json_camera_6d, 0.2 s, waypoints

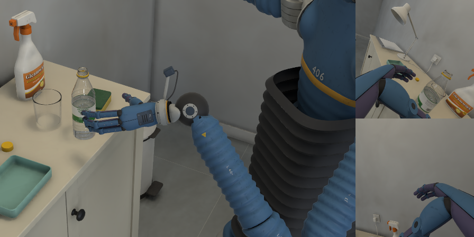R -136 -539 1502, -65 72 -25, -76 -64 13, 116, tips 15 -27 139, 23 111 142, 6 111 142, -11 111 137. L -187 -34 1420, -73 -17 66, 67 -40 63, 116, tips 15 27 139, 23 -111 142, 6 -111 142, -11 -112 137. Camera 953, 8 -81 -59
{"right": {"position": [-0.136, -0.539, 1.502], "rotation": [0.067, -0.269, -0.961, -0.759, -0.639, 0.126], "gripper": 0.116, "thumb": [0.015, -0.027, 0.139], "index": [0.023, 0.111, 0.142], "middle": [0.006, 0.111, 0.142], "ring": [-0.011, 0.111, 0.137]}, "left": {"position": [-0.187, -0.034, 1.420], "rotation": [-0.154, -0.901, -0.407, 0.665, -0.399, 0.631], "gripper": 0.116, "thumb": [0.015, 0.027, 0.139], "index": [0.023, -0.111, 0.142], "middle": [0.006, -0.111, 0.142], "ring": [-0.011, -0.112, 0.137]}}

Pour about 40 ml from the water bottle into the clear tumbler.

{"right": {"position": [-0.136, -0.539, 1.502], "rotation": [0.068, -0.269, -0.961, -0.758, -0.640, 0.125], "gripper": 0.116, "thumb": [0.015, -0.027, 0.139], "index": [0.023, 0.111, 0.142], "middle": [0.006, 0.111, 0.142], "ring": [-0.011, 0.111, 0.137]}, "left": {"position": [-0.189, -0.033, 1.421], "rotation": [-0.155, -0.900, -0.406, 0.665, -0.399, 0.631], "gripper": 0.116, "thumb": [0.015, 0.026, 0.139], "index": [0.023, -0.109, 0.142], "middle": [0.006, -0.109, 0.142], "ring": [-0.011, -0.110, 0.137]}}
